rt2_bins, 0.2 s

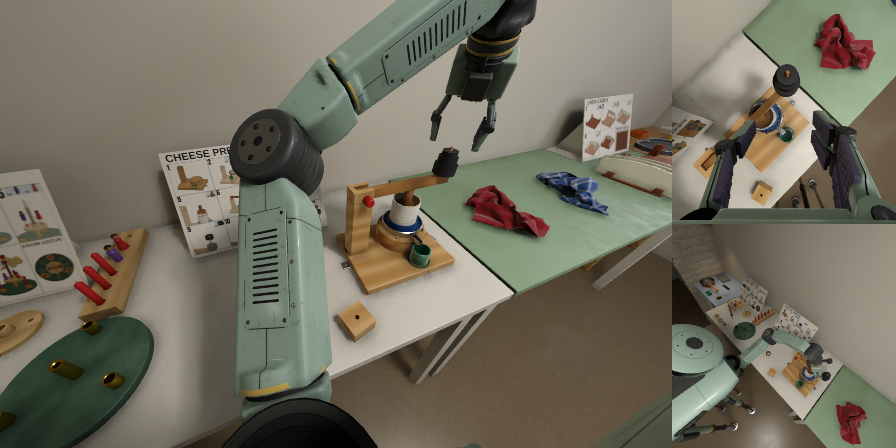R 583 -426 351, 26 -25 -93, -72 -70 -1, 70. Base. Head -21 40. Camera 235 -30 506, 71 -27 -64, -36 -93 0

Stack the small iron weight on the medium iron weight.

0 108 152 127 128 128 128 65 128 128 128 128 128
